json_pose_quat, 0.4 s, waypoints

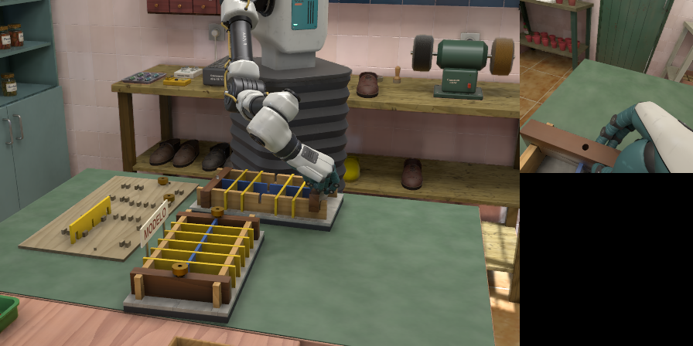R 523 -194 84, -35 31 -88, 67 74 0, 18, tips 15 29 124, 24 62 125, 6 62 125, -9 38 59, -21 39 54. Base. Camera 1788 -937 640, -86 39 -34, 42 91 0
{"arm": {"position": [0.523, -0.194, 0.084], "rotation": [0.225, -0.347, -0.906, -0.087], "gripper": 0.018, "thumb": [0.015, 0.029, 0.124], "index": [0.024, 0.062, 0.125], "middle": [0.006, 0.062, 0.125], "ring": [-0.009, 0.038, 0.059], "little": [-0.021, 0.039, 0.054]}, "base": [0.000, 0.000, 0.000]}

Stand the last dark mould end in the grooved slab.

{"arm": {"position": [0.523, -0.193, 0.073], "gripper": 0.003, "thumb": [0.018, 0.053, 0.115], "index": [0.021, 0.048, 0.121], "middle": [0.006, 0.052, 0.121]}}
